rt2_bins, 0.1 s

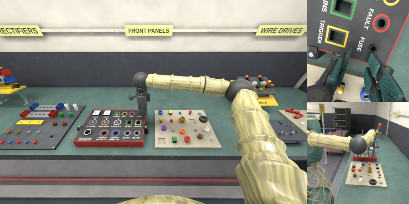R 717 -73 898, 1 0 -100, 98 -21 1, 36. Base. Head -12 38. Camera 123 -18 1436, 77 -16 -61, -21 -98 0

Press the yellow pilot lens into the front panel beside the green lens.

0 122 110 127 128 128 128 174 128 128 128 128 128
